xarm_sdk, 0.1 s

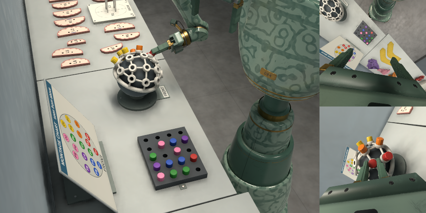R 171 -491 980, 87 -41 -26, -45 -47 -76, 23. L 405 -74 1413, 0 0 -100, 0 100 0, 110. Base. Camera 1180 426 1959, -55 -48 -69, -67 74 2
right.set_servo_cartesian([171.5, -490.9, 980.5, -108.8, -36.7, -103.6])
right.set_gripper_position(181)
left.set_servo_cartesian([404.7, -73.8, 1412.9, 180.0, 0.0, -180.0])
left.set_gripper_position(850)
base.move(0.0, 0.0, 0.0)

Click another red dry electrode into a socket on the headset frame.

right.set_servo_cartesian([171.7, -491.1, 980.1, -108.9, -36.7, -103.6])
right.set_gripper_position(289)
left.set_servo_cartesian([404.7, -74.1, 1412.8, 180.0, 0.0, -180.0])
base.move(-0.1, -0.1, 0.0)
